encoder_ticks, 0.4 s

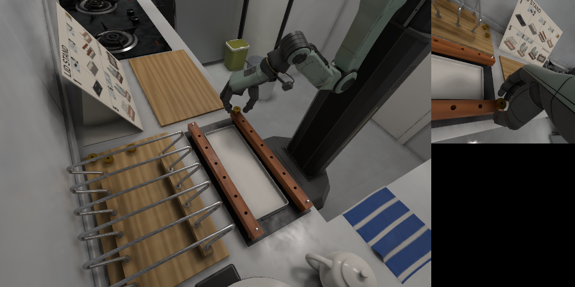R joints -1 -10 136 -19 -94 26, 457 -42 72, -1 0 -100, 86 -52 -1, 36, tips 19 29 148, 30 84 150, 8 84 150, -13 49 80. Torso joints 625. Base. Camera 834 435 620, -33 -52 -79, -89 44 9
2034,1934,3597,1832,977,2338,36,19,29,148,30,84,150,8,84,150,-13,49,80,625,0,0,2048

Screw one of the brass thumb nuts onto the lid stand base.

2200,1928,3600,2135,1027,1933,36,19,29,148,30,85,150,8,84,150,-13,49,80,625,0,0,2048
